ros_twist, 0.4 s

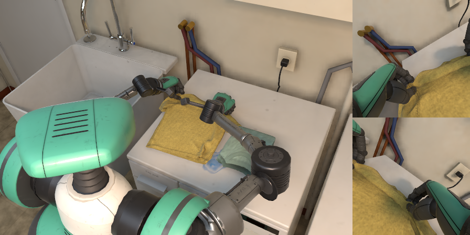R 669 -10 873, 28 10 -95, 96 4 28, 0, tips 16 46 122, 22 58 127, 5 55 126, -13 49 122, -28 51 109. L 677 174 873, 24 -18 -95, -97 2 -25, 0, tips 17 -44 122, 22 -57 125, 4 -54 124, -12 -51 122, -28 -54 109. Base. Camera -197 -417 1831, 57 40 -71, 50 -86 -9

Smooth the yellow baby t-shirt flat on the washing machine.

right_twist: {linear: {x: 0.013, y: -0.001, z: 0.001}, angular: {x: -0.01, y: 0.06, z: 0.00}}
right_gripper: {position: 0.000}
right_thumb: {thumb_x: 0.000, thumb_y: 0.000, thumb_z: 0.000}
right_index: {index_x: 0.000, index_y: 0.000, index_z: 0.000}
right_middle: {middle_x: 0.000, middle_y: 0.000, middle_z: 0.000}
right_ring: {ring_x: 0.000, ring_y: 0.000, ring_z: 0.000}
right_little: {little_x: 0.000, little_y: 0.000, little_z: 0.000}
left_twist: {linear: {x: 0.012, y: -0.001, z: 0.000}, angular: {x: 0.01, y: 0.08, z: 0.00}}
left_gripper: {position: 0.000}
left_thumb: {thumb_x: 0.000, thumb_y: 0.000, thumb_z: 0.000}
left_index: {index_x: 0.000, index_y: 0.000, index_z: 0.000}
left_middle: {middle_x: 0.000, middle_y: 0.000, middle_z: 0.000}
left_ring: {ring_x: 0.000, ring_y: 0.000, ring_z: 0.000}
left_little: {little_x: 0.000, little_y: 0.000, little_z: 0.000}
cmd_vel: {linear: {x: 0.000, y: 0.000}, angular: {z: 0.000}}
